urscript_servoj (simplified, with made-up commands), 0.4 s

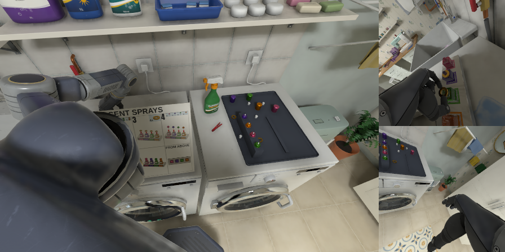R joints 96 49 -58 131 62 -101 11, 344 -341 255, 0 0 -100, 100 0 0, 96, tips 15 -12 123, 21 106 124, 4 106 125, -13 107 122, -28 104 102. L joints 85 84 -112 67 64 -91 132, 274 654 91, 0 0 -100, 80 -60 0, 12, tips 18 -28 107, 18 -64 108, 6 -46 62, -11 -43 56, -22 -42 51. Torso joints 672. Base. Head 39 52. Camera 90 48 676, 48 39 -79, 63 -78 0
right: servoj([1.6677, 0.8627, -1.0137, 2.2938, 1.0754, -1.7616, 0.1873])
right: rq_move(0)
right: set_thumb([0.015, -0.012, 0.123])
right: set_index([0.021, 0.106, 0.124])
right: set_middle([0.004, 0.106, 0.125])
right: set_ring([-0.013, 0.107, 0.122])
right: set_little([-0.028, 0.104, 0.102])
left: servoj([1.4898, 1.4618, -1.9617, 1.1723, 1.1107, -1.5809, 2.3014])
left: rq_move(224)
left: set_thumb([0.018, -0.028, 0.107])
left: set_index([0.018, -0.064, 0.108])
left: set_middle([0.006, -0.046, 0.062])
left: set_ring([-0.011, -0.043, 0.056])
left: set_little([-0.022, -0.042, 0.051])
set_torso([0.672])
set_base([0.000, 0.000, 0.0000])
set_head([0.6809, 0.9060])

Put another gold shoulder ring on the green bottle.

left: servoj([1.4967, 1.4460, -1.9697, 1.1732, 1.0976, -1.5687, 2.3078])
left: rq_move(255)
left: set_thumb([0.019, -0.036, 0.104])
left: set_index([0.020, -0.055, 0.104])
set_base([0.000, 0.000, 0.0001])
